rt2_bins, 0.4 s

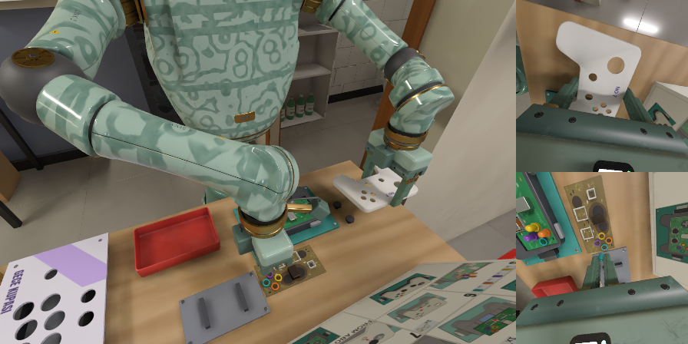R 518 -105 889, 0 1 -100, 100 -2 0, 8. L 467 201 915, 0 0 -100, 100 0 0, 79. Base. Camera 730 -198 1302, -71 28 -65, 38 92 -2

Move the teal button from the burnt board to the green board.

0 68 156 144 128 127 130 254 128 128 128 128 128 128 95 128 128 128
